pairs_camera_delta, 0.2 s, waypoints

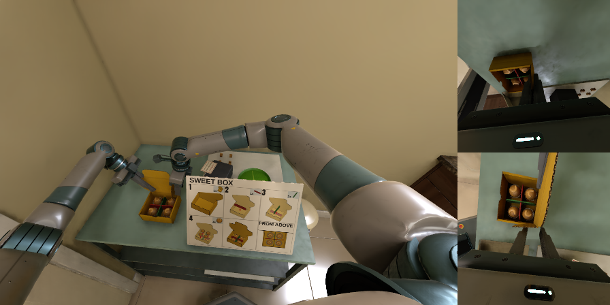R -224 165 767, -24 68 69, 9 -70 71, 32. L -354 166 789, 53 65 54, 10 -68 72, 2. Base. Camera 755, 0 -72 -69

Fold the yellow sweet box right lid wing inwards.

R: position x=-29 y=-6 z=-6 rotation rx=-0.1 ry=-3.6 rz=+3.8 grip=+1 | L: position x=+0 y=+0 z=+1 rotation rx=+0.2 ry=-0.3 rz=-0.3 grip=-2 | base forward=+0 left=+0 turn_left=+0.0
